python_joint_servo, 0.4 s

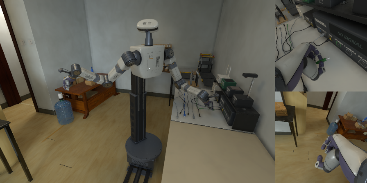R joints -44 15 103 109 8 -106 87, -191 -693 288, 5 -33 -94, -99 -13 0, 11, tips 17 28 106, 17 66 108, 7 43 74, -10 40 66, -21 39 59. L joints 16 21 -21 86 -18 -100 132, 533 377 59, 37 14 -92, 36 -93 0, 0, tips 17 -37 106, 19 -55 109, 7 -45 62, -10 -43 56, -22 -41 50. Torso joints 831. Base. Camera 1029 -828 719, -75 54 -39, 59 81 -1
right.servo_j([-0.767, 0.264, 1.805, 1.902, 0.142, -1.842, 1.517])
right.gripper.move(0.011)
right.move_thumb(0.017, 0.028, 0.106)
right.move_index(0.017, 0.066, 0.108)
right.move_middle(0.007, 0.043, 0.074)
right.move_ring(-0.010, 0.040, 0.066)
right.move_little(-0.021, 0.039, 0.059)
left.servo_j([0.282, 0.358, -0.365, 1.492, -0.318, -1.753, 2.297])
left.gripper.move(0.000)
left.move_thumb(0.017, -0.037, 0.106)
left.move_index(0.019, -0.055, 0.109)
left.move_middle(0.007, -0.045, 0.062)
left.move_ring(-0.010, -0.043, 0.056)
left.move_little(-0.022, -0.041, 0.050)
torso.move(0.831)
base.move(0.000, 0.000, 0.000)

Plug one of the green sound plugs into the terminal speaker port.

right.gripper.move(0.012)
right.move_index(0.018, 0.066, 0.108)
right.move_ring(-0.010, 0.041, 0.066)
left.servo_j([0.396, 0.316, -0.281, 1.211, -0.338, -1.713, 2.406])
left.move_thumb(0.019, -0.054, 0.095)
left.move_index(0.022, -0.039, 0.099)
left.move_little(-0.021, -0.041, 0.051)
